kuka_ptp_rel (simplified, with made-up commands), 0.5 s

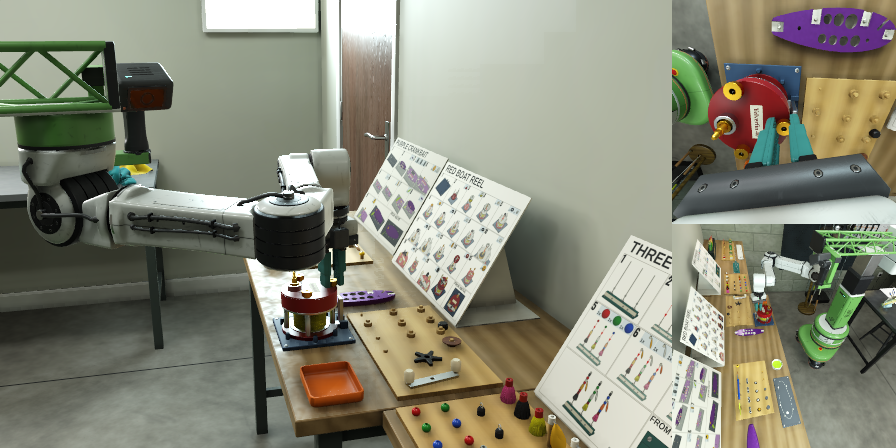R joints 47 88 -86 124 90 -94 162, 783 55 110, 0 0 -100, 100 9 0, 19. Torso joints 319. Base. Camera 372 -1070 564, 34 90 -27, 94 -35 -1

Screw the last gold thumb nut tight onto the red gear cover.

PTP_REL {A1 0.05, A2 0.36, A3 0.11, A4 0.02, A5 0.37, A6 0.18, A7 -25.87}
GRIP(33.6)
SET_torso({t1 -2.3})
